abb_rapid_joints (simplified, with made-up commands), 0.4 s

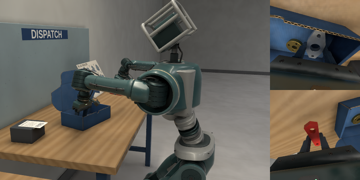R joints 88 69 -81 118 -104 86 -122, 463 -307 137, 35 -5 -93, 16 99 1, 30. L joints 96 8 -111 74 -89 66 -122, 550 -3 31, 21 -3 -98, 15 99 0, 54. Torso joints 318. Base. Camera -193 1101 515, 34 -91 -23, -93 -36 2
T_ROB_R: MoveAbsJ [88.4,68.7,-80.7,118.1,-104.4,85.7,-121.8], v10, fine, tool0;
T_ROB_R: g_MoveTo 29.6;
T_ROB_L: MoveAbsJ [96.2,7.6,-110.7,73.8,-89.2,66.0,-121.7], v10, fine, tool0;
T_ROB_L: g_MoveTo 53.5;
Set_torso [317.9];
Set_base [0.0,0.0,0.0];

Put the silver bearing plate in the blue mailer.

T_ROB_R: g_MoveTo 0.0;
T_ROB_L: MoveAbsJ [94.7,7.1,-111.4,73.0,-90.3,64.8,-121.5], v40, fine, tool0;
T_ROB_L: g_MoveTo 65.5;
